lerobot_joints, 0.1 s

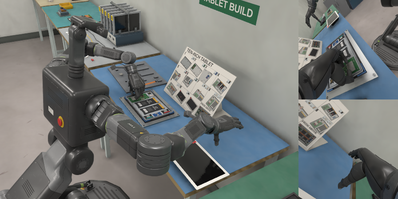R joints 52 108 -53 121 -138 25 -121, 475 -480 105, 41 -8 -91, 91 -4 42, 96, tips 15 -12 123, 21 106 124, 4 106 125, -13 107 122, -28 104 102. L joints 99 47 -93 109 113 -60 -46, 422 95 26, 0 3 -100, 20 98 3, 13, tips 17 -26 106, 17 -65 108, 7 -44 74, -10 -40 66, -21 -39 59. Torso joints 176. Base. Camera -371 -975 878, 54 64 -55, 77 -64 1
{"right_j1.pos": 51.7, "right_j2.pos": 107.9, "right_j3.pos": -53.0, "right_j4.pos": 121.0, "right_j5.pos": -137.8, "right_j6.pos": 24.8, "right_j7.pos": -121.0, "right_grip.pos": 100, "right_thumb_x.pos": 15.0, "right_thumb_y.pos": -12.1, "right_thumb_z.pos": 123.1, "right_index_x.pos": 21.1, "right_index_y.pos": 105.7, "right_index_z.pos": 124.2, "right_middle_x.pos": 3.9, "right_middle_y.pos": 106.3, "right_middle_z.pos": 125.3, "right_ring_x.pos": -12.5, "right_ring_y.pos": 106.7, "right_ring_z.pos": 121.6, "right_little_x.pos": -28.1, "right_little_y.pos": 104.4, "right_little_z.pos": 102.2, "left_j1.pos": 99.5, "left_j2.pos": 46.7, "left_j3.pos": -93.3, "left_j4.pos": 109.0, "left_j5.pos": 113.4, "left_j6.pos": -60.4, "left_j7.pos": -46.1, "left_grip.pos": 14, "left_thumb_x.pos": 16.9, "left_thumb_y.pos": -26.1, "left_thumb_z.pos": 106.0, "left_index_x.pos": 17.5, "left_index_y.pos": -64.8, "left_index_z.pos": 107.7, "left_middle_x.pos": 6.6, "left_middle_y.pos": -43.6, "left_middle_z.pos": 74.0, "left_ring_x.pos": -9.8, "left_ring_y.pos": -40.1, "left_ring_z.pos": 66.2, "left_little_x.pos": -21.2, "left_little_y.pos": -39.2, "left_little_z.pos": 59.4, "t1.pos": 175.6, "forward.pos": 0.0, "left.pos": 0.0, "turn_left.pos": 0.0}

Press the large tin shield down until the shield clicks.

{"right_j1.pos": 51.7, "right_j2.pos": 107.9, "right_j3.pos": -53.0, "right_j4.pos": 121.0, "right_j5.pos": -137.8, "right_j6.pos": 24.8, "right_j7.pos": -121.0, "right_grip.pos": 100, "right_thumb_x.pos": 14.9, "right_thumb_y.pos": -12.0, "right_thumb_z.pos": 123.1, "right_index_x.pos": 21.1, "right_index_y.pos": 105.6, "right_index_z.pos": 124.3, "right_middle_x.pos": 3.9, "right_middle_y.pos": 106.3, "right_middle_z.pos": 125.3, "right_ring_x.pos": -12.6, "right_ring_y.pos": 106.7, "right_ring_z.pos": 121.6, "right_little_x.pos": -28.1, "right_little_y.pos": 104.4, "right_little_z.pos": 102.2, "left_j1.pos": 98.1, "left_j2.pos": 47.7, "left_j3.pos": -92.6, "left_j4.pos": 109.0, "left_j5.pos": 114.2, "left_j6.pos": -59.3, "left_j7.pos": -48.1, "left_grip.pos": 9, "left_thumb_x.pos": 17.9, "left_thumb_y.pos": -29.1, "left_thumb_z.pos": 106.0, "left_index_x.pos": 18.5, "left_index_y.pos": -59.8, "left_index_z.pos": 107.7, "left_middle_x.pos": 6.6, "left_middle_y.pos": -43.6, "left_middle_z.pos": 74.1, "left_ring_x.pos": -9.9, "left_ring_y.pos": -40.3, "left_ring_z.pos": 65.5, "left_little_x.pos": -20.9, "left_little_y.pos": -39.1, "left_little_z.pos": 59.5, "t1.pos": 175.6, "forward.pos": 0.0, "left.pos": 0.0, "turn_left.pos": 0.0}
